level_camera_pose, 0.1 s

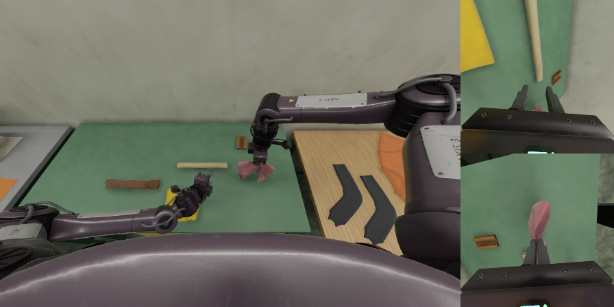R 114 574 341, 0 100 0, -10 0 -99, 3. L -96 650 295, 23 64 73, 20 -77 61, 36. Base. Head 0 56. Camera 1646, 0 83 56, 100 0 0
R528644335500600500490500401003 L476662324523564573520423561036 B500500500 E500500

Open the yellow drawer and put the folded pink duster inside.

R528644336500600500490500401000 L476663324 B492500500
